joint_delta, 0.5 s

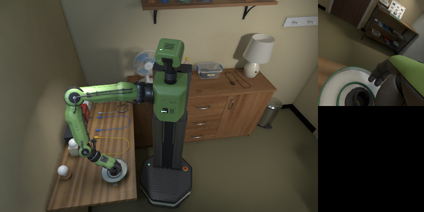R joints -56 121 106 33 49, 361 -303 83, -1 5 -100, 8 100 5, 74, tips 17 1 125, 24 90 125, 6 90 125, -10 40 66. Torso joints 763. Base. Camera 886 45 1120, -72 -9 -68, -13 99 0

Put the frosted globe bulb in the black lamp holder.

R581382477313446498t499502500i500500500m500500500r500500500 B500500500
